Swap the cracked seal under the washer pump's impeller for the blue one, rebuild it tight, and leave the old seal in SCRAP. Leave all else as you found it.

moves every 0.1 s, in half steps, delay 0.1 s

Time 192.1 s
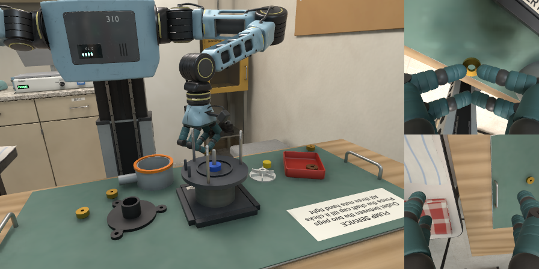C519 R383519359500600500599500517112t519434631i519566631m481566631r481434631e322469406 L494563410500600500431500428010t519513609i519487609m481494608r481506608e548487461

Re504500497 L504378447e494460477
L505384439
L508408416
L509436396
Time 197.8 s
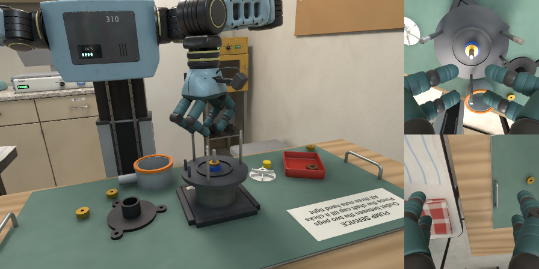C519 R382519359500600500599500517112t519434631i519566631m481566631r481434631e322469406 L498541375500600499431500428026t519521609i519479609m481479609r481521609e539480440

L500464502
hold
hold
hold
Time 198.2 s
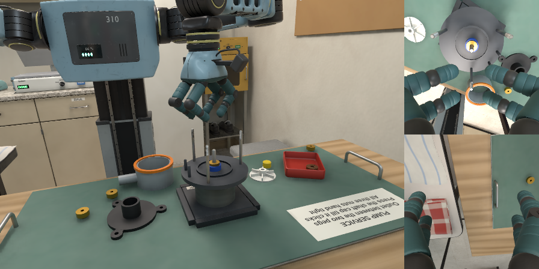C519 R383519359500600500599500517112t519434631i519566631m481566631r481434631e322469406 L498535375500600500431500428026t519521609i519479609m481479609r481521609e539478440

Li500500501m500500501
Lt500505507i500495507m500495507r500505507
Lt500518518i500481518m500481518r500519518
Lt500533521i500466521m500466521r500535521
Lt500536515i500465516m500465516r500535516
Lt500524505i500472506m500472506r500528506
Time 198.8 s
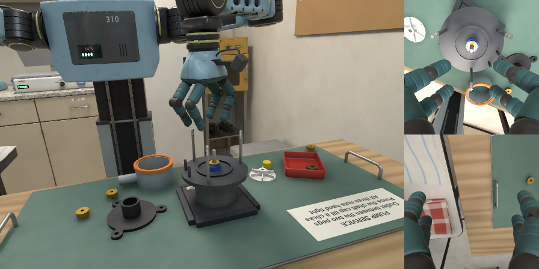C519 R382519359500600500599500517112t519434631i519566631m481566631r481434631e322469406 L498535375500600500431500428074t519546630i519456629m481456628r481545628e539478440

Lt500513500
hold
hold
L512494514t500495500i500506500m500506500r500494500
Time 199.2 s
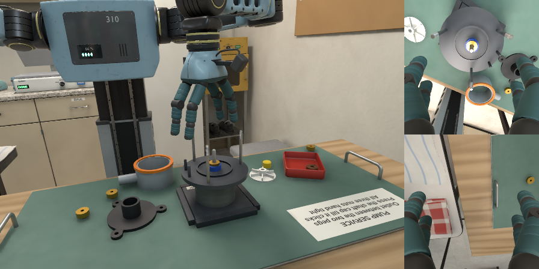C519 R382519359500600500599500517112t519434631i519566631m481566631r481434631e322469406 L498535375500600500431500428112t519566631i519435631m481435631r481565631e539478440

L528492526t500488500i500512500m500512500r500488500
L552492547i500512500m500512500r500488500
L572496562t500490500i500511500m500511500r500489500
L588498574t500490500i500511500m500511500r500489500
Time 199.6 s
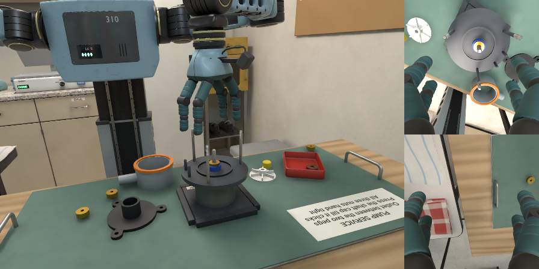C519 R382519359500600500599500517112t519434631i519566631m481566631r481434631e322469406 L504534379500600499431500428092t519554632i519446631m481446631r481554631e544478448

L595500579t500489500i500511500m500512500r500489500
L597506582t500490500i500511500m500511500r500489500
L591518579t500490500i500511500m500511500r500489500
L570554560t500489500i500511500m500511500r500489500
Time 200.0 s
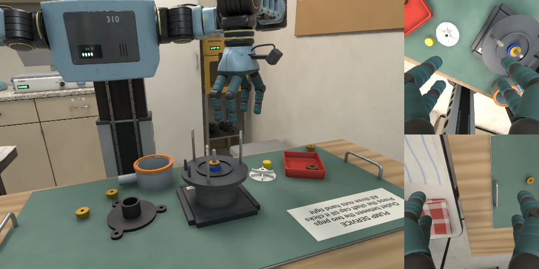C519 R383519359500600500599500517112t519434631i519566631m481566631r481434631e322469406 L520535393499600499431499428068t519542632i519458632m481458631r481542631e550481467

L542588538t500489500i500511500m500512500r500489500
L521610519t500488500i500512500m500512500r500488500
L509610509t500487500i500512500m500512500r500488500
L505598507t500497499i500504499m500504499r500497499
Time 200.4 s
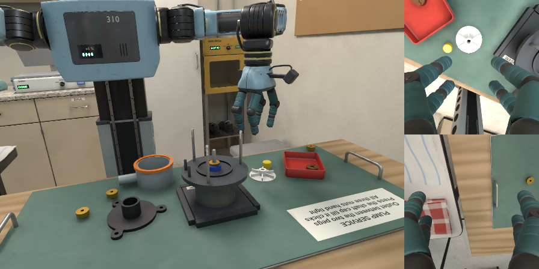C519 R383519359500600500599500517112t519434631i519566631m481566631r481434631e322469406 L528550399500600500431500428041t519528632i519471632m481471631r481529632e550485472

L501582506t500493498i500510498m500510498r500490498e500508484
L501562506t500497499i500504499m500503499r500497499e500504484
L499544504t500492499i500509498m500509498r500491498
L498524502t500500501i500501501m500500501r500499501
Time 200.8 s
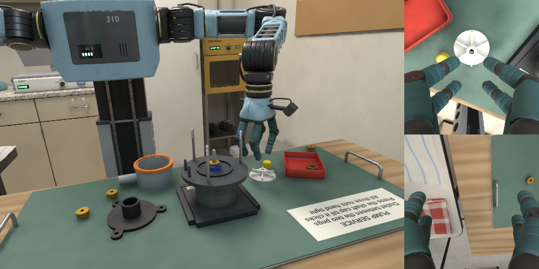C519 R383519359500600500599500517112t519434631i519566631m481566631r481434631e322469406 L529564400500600500431500428026t519521630i519479630m481479630r481522630e550486470

Lt500498499i500505499m500505499r500495499
Lt500502501i500498501m500498501r500501501
hold
Lt500502501r500502501
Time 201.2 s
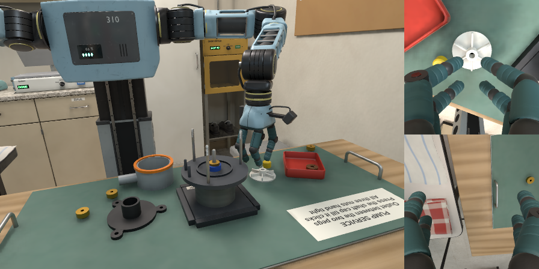C519 R383519359500600500599500517112t519434631i519566631m481566631r481434631e322469406 L529566400500600500431500428024t519520631i519480631m481480631r481520631e550486470

L500502502
L500514502
L498526502
L498530502
L498526502500502500500
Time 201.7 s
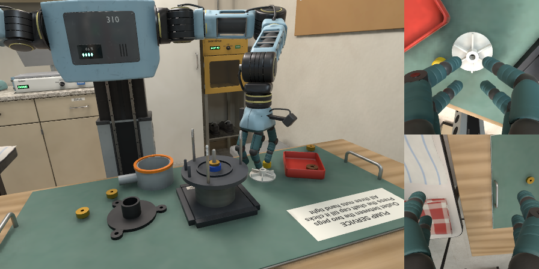C519 R383519359500600500599500517112t519434631i519566631m481566631r481434631e322469406 L529569400500600500431500428025t519521631i519480631m481480631r481520631e550487468

L498520502
L498516502t500495500i500505500m500504500r500495500
L498510502
L498506502t500495500m500504500r500495500
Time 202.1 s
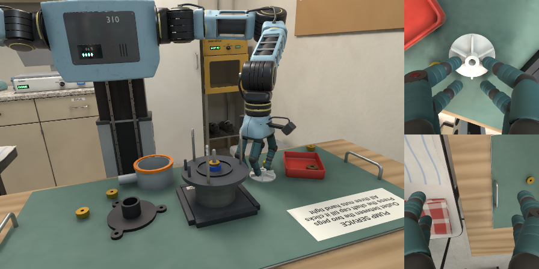C519 R383519359500600500599500517112t519434631i519566631m481566631r481434631e322469406 L529573400500600500430500428021t519519631i519482631m481481631r481518631e550488467

Lt500495500i500505500m500504500r500495500
Lt500494500i500505500m500504500r500495500
Lt500494500i500505500m500504500r500495500
Lt500493499i500506499m500504500r500495500
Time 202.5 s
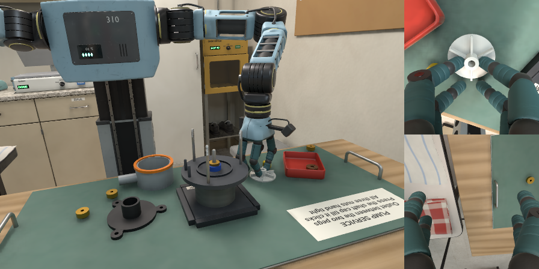C519 R382519359500600500599500517112t519434631i519566631m481566631r481434631e322469406 L528574400500600500430500428015t519515632i519484632m481486631r481513631e550488467

L500502502t500497499i500507499m500504500r500495500
Li500508499m500504500r500495500
Li500503499m500504500r500495500
L500500502m500504501
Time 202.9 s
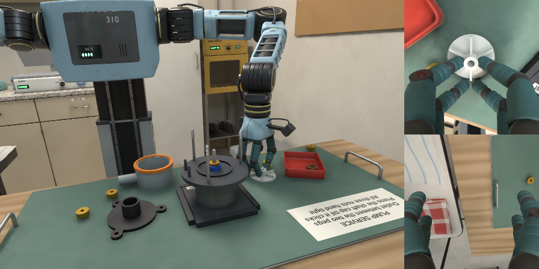C519 R382519359500600500599500517112t519434631i519566631m481566631r481434631e322469406 L528573400500600500430500428015t519515632i519484633m481490631r481507631e550488467

L500488502m500504500
L498470500t500496498i500505498m500501499r500498499
L493442497t500490496i500515494m500510495r500489494
L487420492t500484493i500525489m500519489r500480488
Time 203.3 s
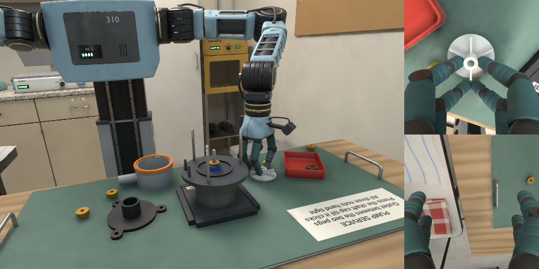C519 R383519359500600500599500517112t519434631i519566631m481566631r481434631e322469406 L528571400500600500430500428015t519514632i519483632m481492631r481506631e550487469

L480400487t500481491i500530485m500524486r500475485
L473386482
L470380476r500477486
L466380473
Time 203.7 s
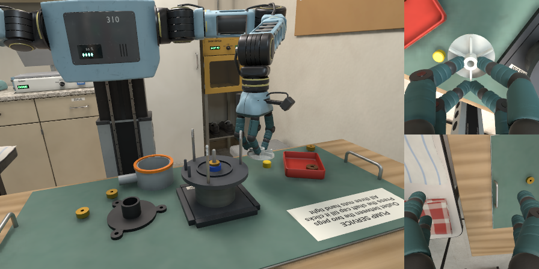C519 R383519359500600500599500517112t519434631i519566631m481566631r481434631e322469406 L525553397500600499431499428011t519512631i519485632m481493630r481503630e550484469

L454390464e491470453
L439406455e484466432
L422438441
L410470428500498500500
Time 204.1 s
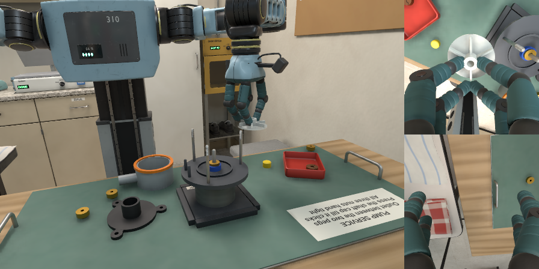C519 R383519359500600500599500517112t519434631i519566631m481566631r481434631e322469406 L517535390500600500430500428011t519512631i519485632m481493630r481503630e548479458

L408494427
L413508432
L434526449
L455542468
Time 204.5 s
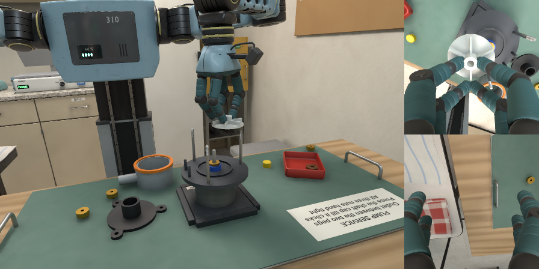C519 R382519359500600500599500517112t519434631i519566631m481566631r481434631e322469406 L501534378500600500431500428011t519512631i519485632m481493630r481503630e540477442

L480546487
L493540497
L500524502
hold
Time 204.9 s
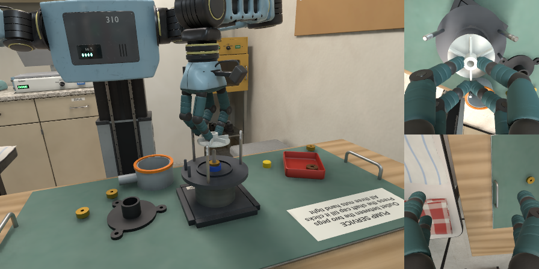C519 R382519359500600500599500517112t519434631i519566631m481566631r481434631e322469406 L498541374500600500431500428011t519512631i519485632m481493630r481503630e539480439

hold
hold
L498502502
L500506502
L500508502
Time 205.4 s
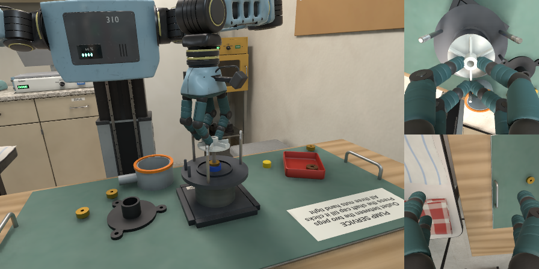C519 R382519359500600500599500517112t519434631i519566631m481566631r481434631e322469406 L497542375500600500431500428011t519512631i519485632m481493630r481503630e539480439

L501508504
L501508504
L499510504
L498510502
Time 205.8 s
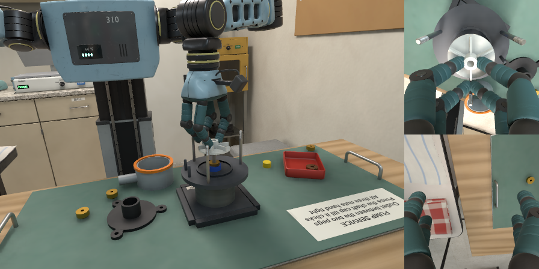C519 R383519359500600500599500517112t519434631i519566631m481566631r481434631e322469406 L498544375500600500431500428011t519512631i519485632m481493630r481503630e539481439

L498512502
L500514502
L500516502
L500520502
